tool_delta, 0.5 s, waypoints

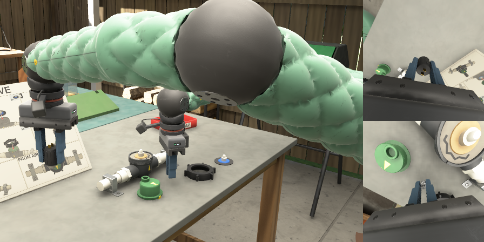R -14 474 1025, 0 100 0, -28 0 96, 13. L -275 343 805, 0 100 0, -99 0 11, 30. Camera 511, 1 30 95, 100 -3 0

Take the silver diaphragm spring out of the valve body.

R500500518500500500487 L499500500500500500486
